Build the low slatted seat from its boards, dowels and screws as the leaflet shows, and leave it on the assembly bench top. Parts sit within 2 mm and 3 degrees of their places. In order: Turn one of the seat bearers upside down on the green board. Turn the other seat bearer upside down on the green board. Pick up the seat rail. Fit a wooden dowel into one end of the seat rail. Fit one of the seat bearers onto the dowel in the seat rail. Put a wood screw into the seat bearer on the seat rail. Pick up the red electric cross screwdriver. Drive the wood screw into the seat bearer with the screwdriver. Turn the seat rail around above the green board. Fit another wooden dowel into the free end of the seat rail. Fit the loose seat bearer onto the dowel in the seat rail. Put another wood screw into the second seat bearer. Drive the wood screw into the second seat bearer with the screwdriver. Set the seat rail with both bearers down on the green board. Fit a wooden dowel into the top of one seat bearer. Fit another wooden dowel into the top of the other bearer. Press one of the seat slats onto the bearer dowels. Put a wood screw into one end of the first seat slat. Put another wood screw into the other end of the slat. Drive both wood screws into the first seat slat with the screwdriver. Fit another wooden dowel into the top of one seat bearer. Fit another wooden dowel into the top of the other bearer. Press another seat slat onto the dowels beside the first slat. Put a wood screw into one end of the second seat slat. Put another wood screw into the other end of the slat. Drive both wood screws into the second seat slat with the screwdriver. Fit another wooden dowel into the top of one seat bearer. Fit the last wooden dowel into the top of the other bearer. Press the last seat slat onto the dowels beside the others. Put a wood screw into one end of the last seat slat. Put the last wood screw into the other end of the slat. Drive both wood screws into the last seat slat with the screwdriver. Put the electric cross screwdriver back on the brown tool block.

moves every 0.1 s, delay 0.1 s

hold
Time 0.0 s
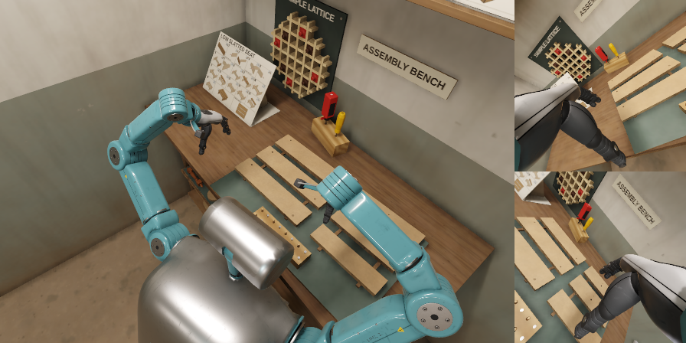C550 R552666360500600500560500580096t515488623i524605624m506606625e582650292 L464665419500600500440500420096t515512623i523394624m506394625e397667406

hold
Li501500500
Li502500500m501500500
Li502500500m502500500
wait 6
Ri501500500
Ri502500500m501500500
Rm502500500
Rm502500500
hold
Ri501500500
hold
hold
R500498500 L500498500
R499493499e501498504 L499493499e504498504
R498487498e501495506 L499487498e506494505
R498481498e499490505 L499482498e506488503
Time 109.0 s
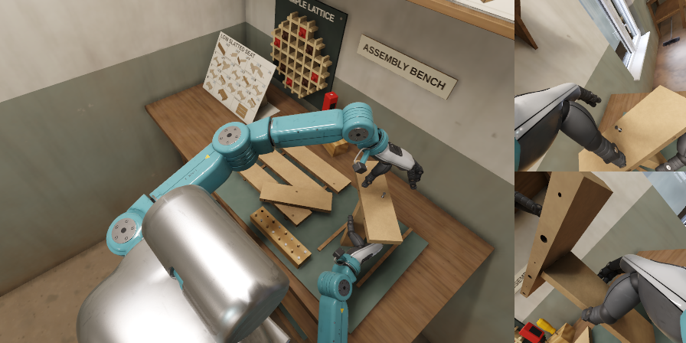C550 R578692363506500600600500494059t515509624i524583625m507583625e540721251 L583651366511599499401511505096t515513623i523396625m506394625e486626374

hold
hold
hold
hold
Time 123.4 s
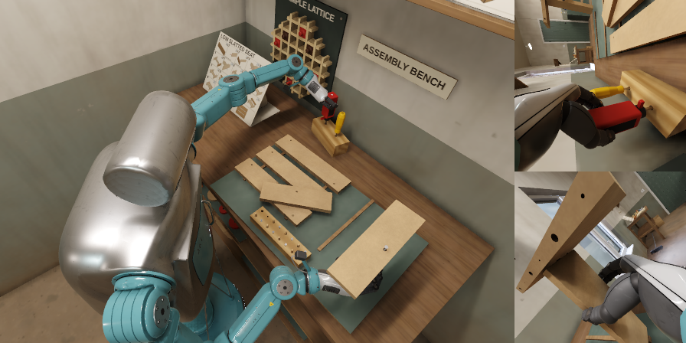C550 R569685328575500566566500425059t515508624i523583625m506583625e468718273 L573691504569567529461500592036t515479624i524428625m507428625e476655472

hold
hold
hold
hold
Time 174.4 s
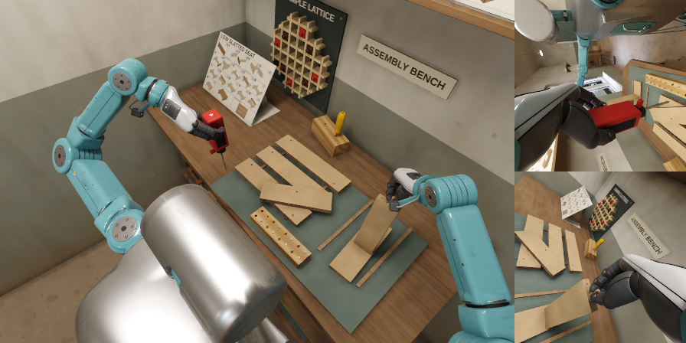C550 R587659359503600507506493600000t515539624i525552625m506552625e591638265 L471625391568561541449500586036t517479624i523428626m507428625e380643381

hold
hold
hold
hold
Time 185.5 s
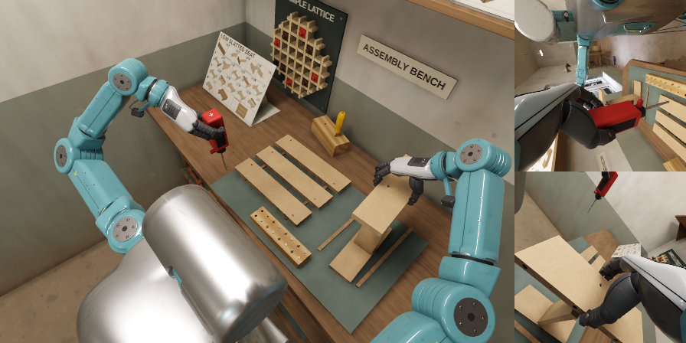C550 R585653361504600505429500570073t515502625i524590625m506590625e581633284 L471625391568561540449500586036t517479624i523428626m507428625e380643381

R499500500
R500499500501500500500
hold
hold
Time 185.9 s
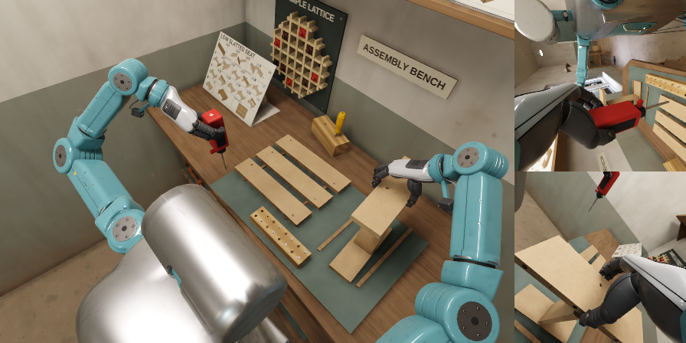C550 R585653361505600505429500570073t515502625i524590625m506590625e582634282 L471625391568561540449500586036t517479624i523428626m507428625e380643381

hold
hold
R501499499498500502500
R502498499497500503500
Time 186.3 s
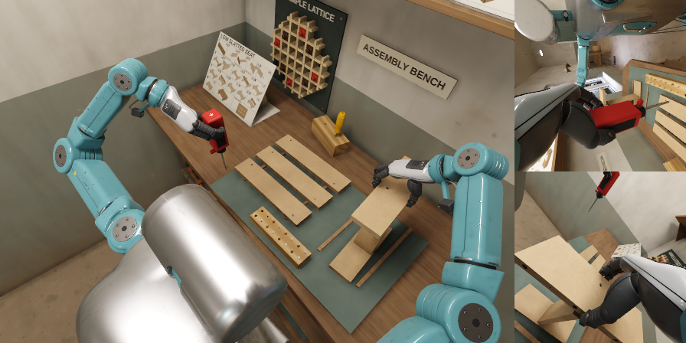C550 R585653360504600506429499570073t515502625i524590625m506590625e582634282 L471625391568561541449500586036t517479624i523428626m507428625e380643381

R501498499
hold
hold
hold
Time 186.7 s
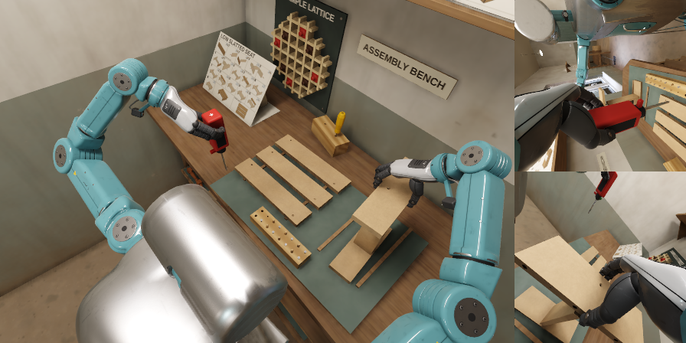C550 R586653360502600503429499570073t515502625i524590625m506590625e581633284 L471625391568561541449500586036t517479624i523428626m507428625e380643381

hold
hold
hold
R500499500500500501500
R500499501
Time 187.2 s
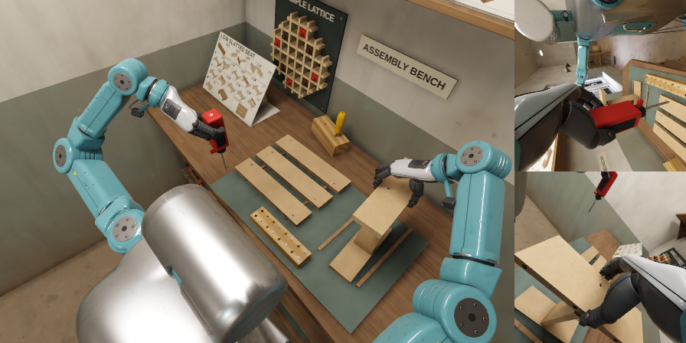C550 R586653360502600503429499570073t515502625i524590625m506590625e581633284 L471625391568561540449500586036t517479624i523428626m507428625e380643381

hold
hold
hold
hold
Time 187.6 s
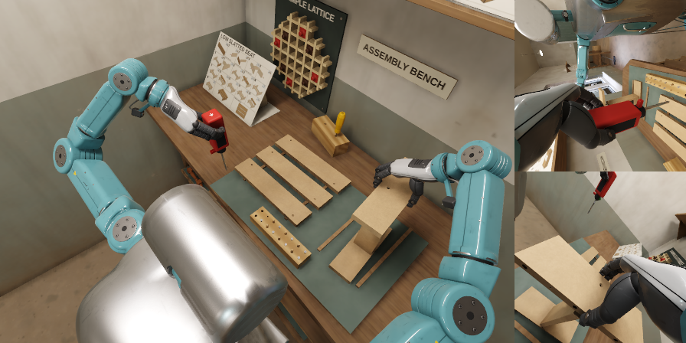C550 R586653360501600503429499570073t515502625i524590625m506590625e580633284 L471625391568561541449500586036t517479624i523428626m507428625e380643381

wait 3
R500500500
R501501501499500500500
R500502501
R499502500
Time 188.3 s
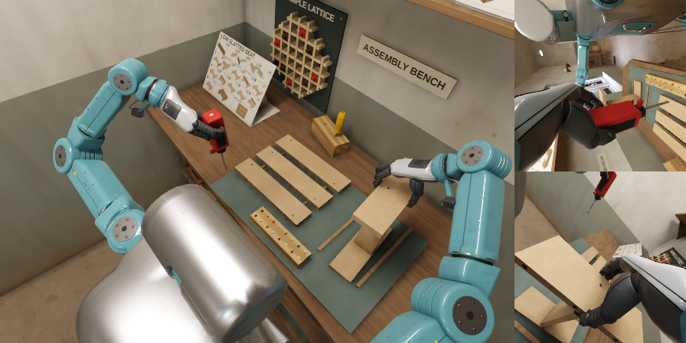C550 R586654360501600503429499570073t515502625i524590625m506590625e580633285 L471625391568561541449500586036t517479624i523428626m507428625e380643381

R500503499
R500504499
R500504500
R500504500
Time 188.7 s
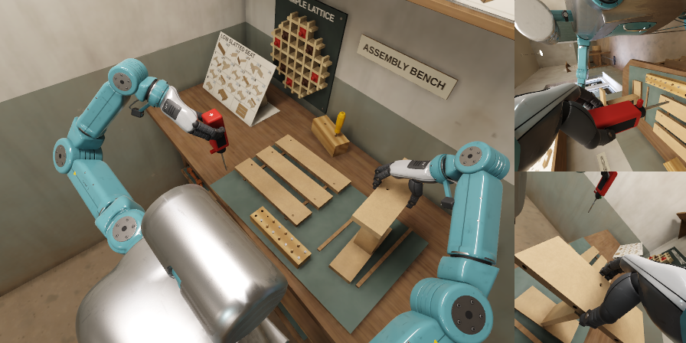C550 R586655361501600502429499570073t515502625i524590625m506590625e580634285 L471625391568561541449500586036t517479624i523428626m507428625e380643381

R500503499
hold
hold
hold
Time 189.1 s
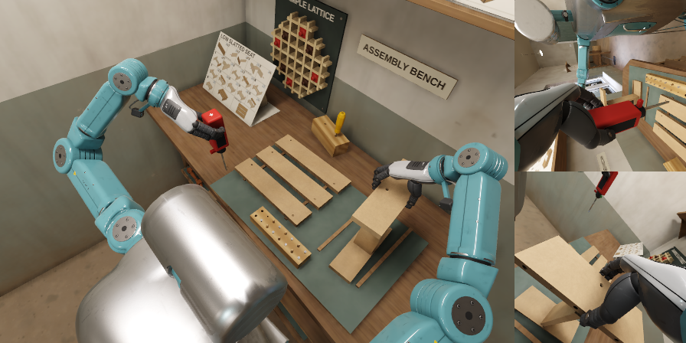C550 R586656361501600502429499570073t514502625i524590625m506590625e581634285 L471625391568561540449500586036t517479624i523428626m507428625e380643381

hold
hold
hold
hold
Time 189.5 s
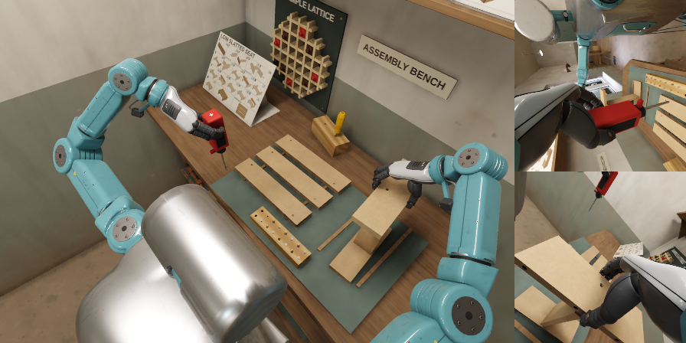C550 R586656361501600502429499570073t514502625i524590625m506590625e581634285 L471625391568561540449500586036t517479624i523428626m507428625e380643381

hold
hold
R501504499
R501506499
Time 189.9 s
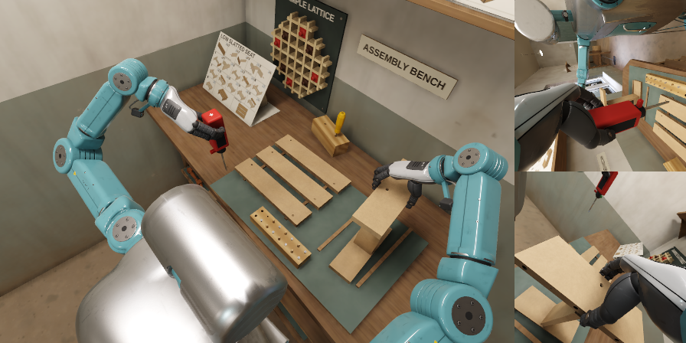C550 R586656361501600502429499570073t514502625i524590625m506590625e581634285 L471625391568561540449500586036t517479624i523428626m507428625e380643381

R500507499
R500508499
R501510499
R501511499
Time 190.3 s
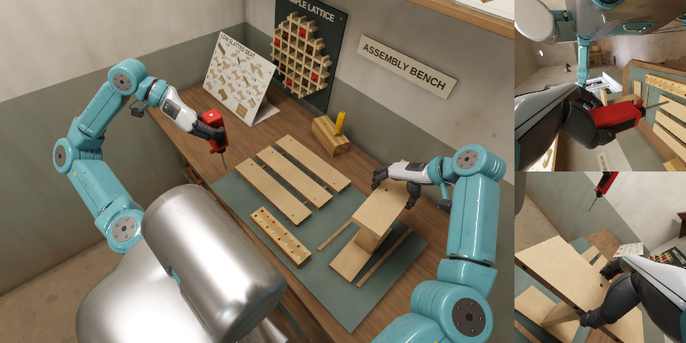C550 R585657361501600503429499570073t514502624i524590625m506590625e581635284 L471625391568561540449500586036t517479624i523428626m507428625e380643381

R501511499
R501512499
Rt506541494i498478499
hold
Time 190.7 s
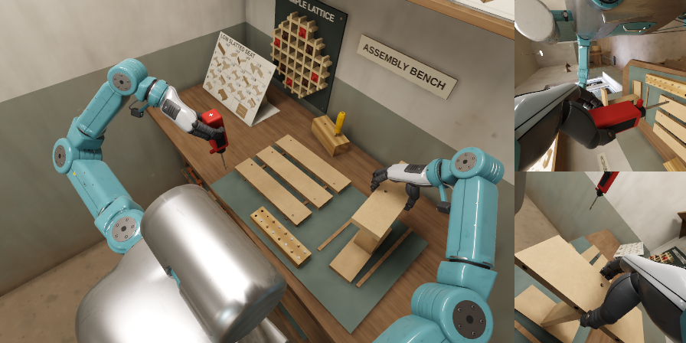C550 R585658361501600503429499570073t513502624i524590625m506590625e582636284 L470625391568561541449500586036t517479624i523428626m507428625e380643381

hold
R501505499t502521500i499489500m500489499
R500502499t499500500i501500500m500499500
R500501499t500499500i500501500m500501500
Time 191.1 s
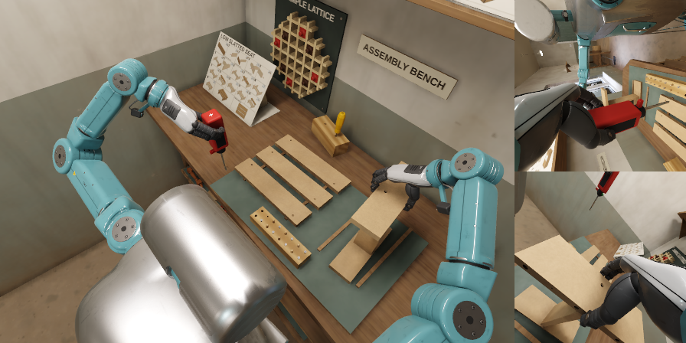C550 R585659361501600503429499570074t514501624i523590625m506590625e582636284 L470625391568561541449500586036t517479624i523428626m507428625e380643381

R500499499t500499500i500501500m500501500
R500495499t500499500i500501500m500502500
R500491499t500498500i500502500m500502500
R502485498t501495500i500508500m500507500
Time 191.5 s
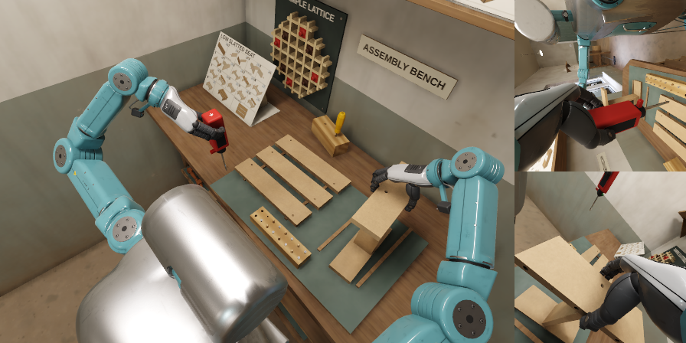C550 R585658361501600502429499570079t513499624i523592625m506593625e581636284 L471625391568561541449500586036t517479624i523428626m507428625e380643381

R505483497t502497500i501508500
R504487498i501503500m500503500
R501495499
Ri500498500
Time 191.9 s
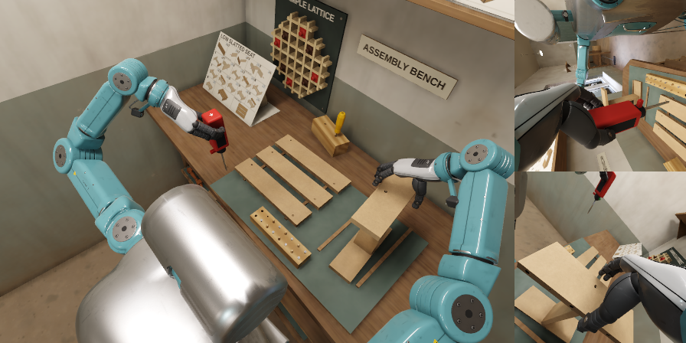C550 R587652360501600502429499570090t514495624i524600625m506599625e580632285 L471625391568561541449500586036t517479624i523428626m507428625e380643381

hold
hold
hold
hold
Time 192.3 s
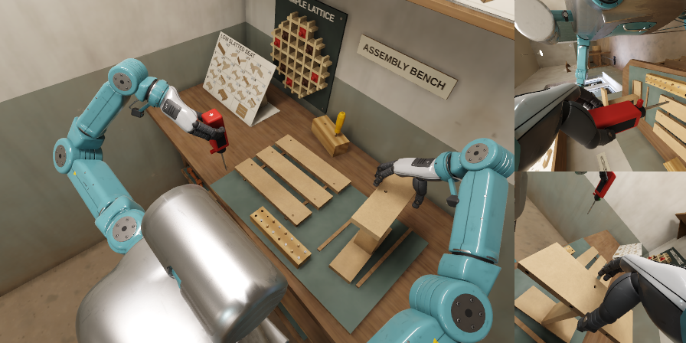C550 R587652360501600502429499570088t515495624i524598625m506599625e579632285 L471625391568561541449500586036t517479624i523428626m507428625e380643381

R501501500
hold
hold
hold
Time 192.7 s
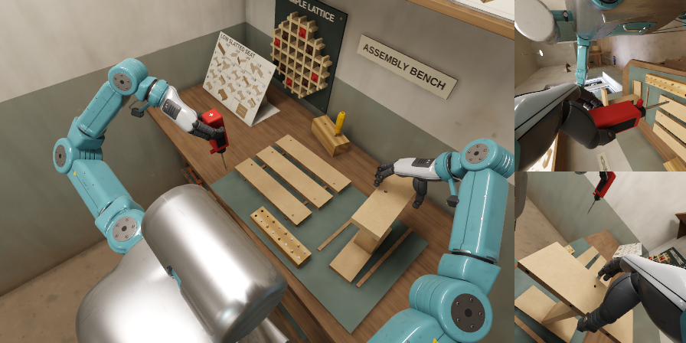C550 R587652360501600502429499570088t515495624i524598625m506599625e579632286 L471625391568561541449500586036t517479624i523428626m507428625e380643381

Rt500507500i500493500m500495500
Rt500513500i500487500m500489500
Rt500513500i500487500m500488500
Rt500513500i500487500m500488500
Rt500512500i500487500m500488500
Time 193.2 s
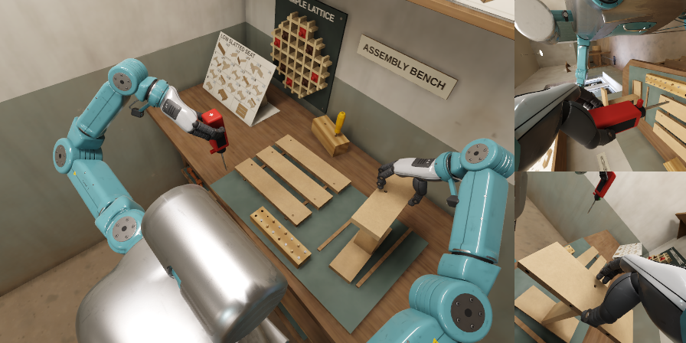C550 R587652360501600502429499570063t515508624i524585625m506587625e579632286 L471625391568561541449500586036t517479624i523428626m507428625e380643381

Rt500511500i500490500m500488500
Rt500503500i500495500m500495500
Rt500502500i500498500m500495500
Rt500502500i500499500
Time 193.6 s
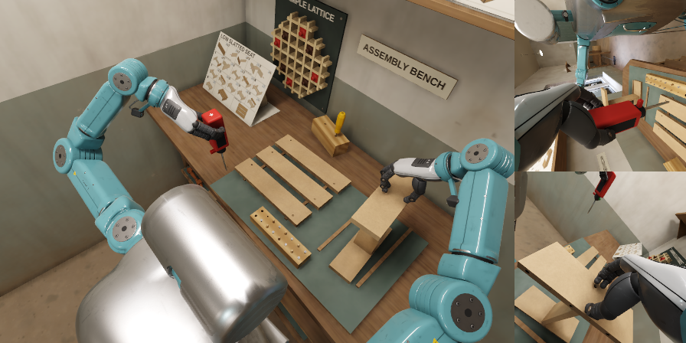C550 R587652360501600502429499570041t515518624i524573625m506575626e579632286 L471625391568561541449500586036t517479624i523428626m507428625e380643381

Rt500503500i500498500m500497499
Rt501515497i499492499m500492498
Rt500503500i500499500m500498500
Rt500498501i500502501m500502501
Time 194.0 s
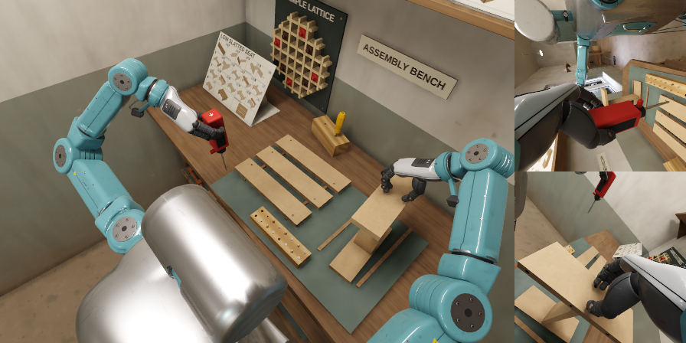C550 R587652360501600502429499570027t515527623i523568625m506569624e579632286 L471625391568561541449500586036t517479624i523428626m507428625e380643381

hold
Ri500502500
hold
R500502500
R500505500
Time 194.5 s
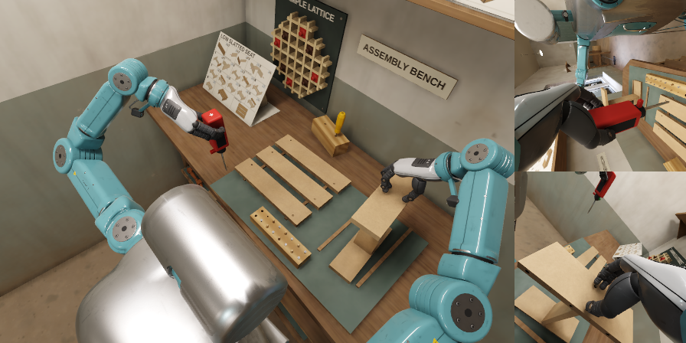C550 R587652360501600502429499570035t515522625i524572625m506572625e579632286 L471625391568561541449500586036t517479624i523428626m507428625e380643381

R500508500
R500508500
R500509499
R500512500500500500500t501499500
